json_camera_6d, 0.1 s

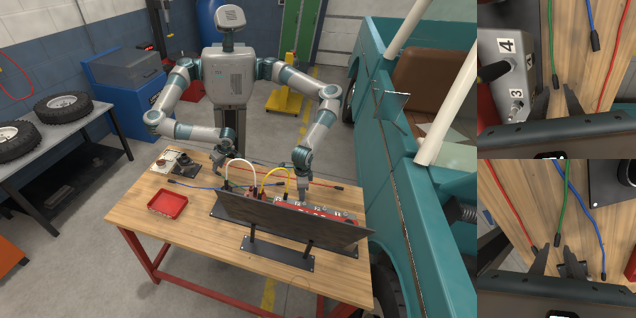R -114 48 1237, -24 57 79, -67 50 -56, 36. L 302 181 1092, 17 75 64, 14 -66 74, 36. Base. Camera 915, 0 -74 -67
{"right": {"position": [-0.114, 0.048, 1.237], "rotation": [0.708, 0.658, -0.258, -0.665, 0.498, -0.556], "gripper": 0.036}, "left": {"position": [0.302, 0.181, 1.092], "rotation": [-0.976, 0.039, 0.214, 0.135, -0.664, 0.735], "gripper": 0.036}, "base": [0.000, 0.000, 0.000]}

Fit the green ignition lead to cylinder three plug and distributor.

{"right": {"position": [-0.115, 0.054, 1.244], "rotation": [0.708, 0.657, -0.258, -0.665, 0.498, -0.556], "gripper": 0.036}, "left": {"position": [0.302, 0.187, 1.097], "rotation": [-0.976, 0.039, 0.214, 0.135, -0.664, 0.735], "gripper": 0.036}, "base": [0.000, 0.000, 0.000]}
